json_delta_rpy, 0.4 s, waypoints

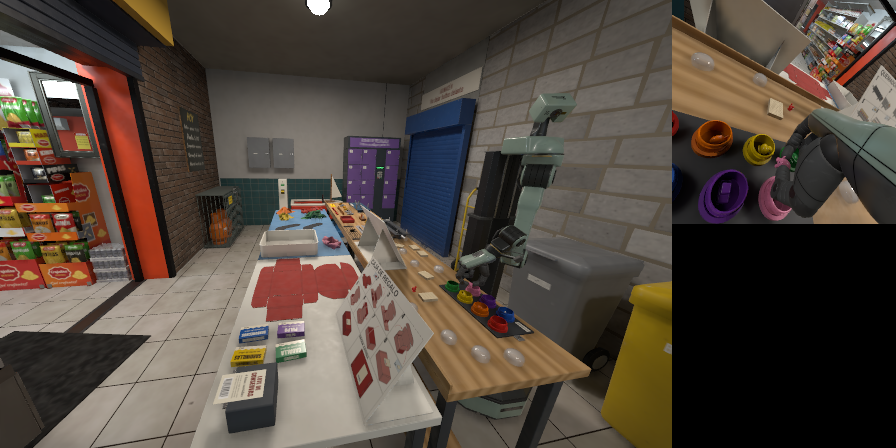R 288 -433 52, 0 -1 -100, -35 -94 1, 3, tips 22 39 129, 25 69 131, 8 54 78, -13 51 69. Base. Camera 1046 -1124 565, -95 14 -28, 14 99 2

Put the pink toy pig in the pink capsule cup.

{"arm": {"position": {"x": -14.6, "y": 32.2, "z": -11.9}, "rotation": {"roll": 0.3, "pitch": 0.2, "yaw": 7.3}, "grip": 0.00, "thumb": {"thumb_x": 0.3, "thumb_y": 3.5, "thumb_z": -1.3}, "index": {"index_x": 0.6, "index_y": -3.7, "index_z": -1.6}, "middle": {"middle_x": 0.0, "middle_y": -0.4, "middle_z": 0.2}, "ring": {"ring_x": 0.0, "ring_y": 0.1, "ring_z": 0.0}}, "base": {"forward": 0.1, "left": 0.0, "turn_left": 0.0}}
